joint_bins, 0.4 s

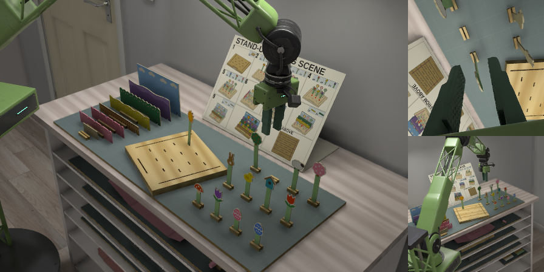R joints -7 47 79 -1 55 41, 988 112 175, -2 -1 -100, -55 -84 2, 30. Torso joints 696. Base. Camera 1148 -917 806, -27 80 -53, 95 32 1

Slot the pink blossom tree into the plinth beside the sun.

136 153 71 129 157 104 74 128 128 128 128
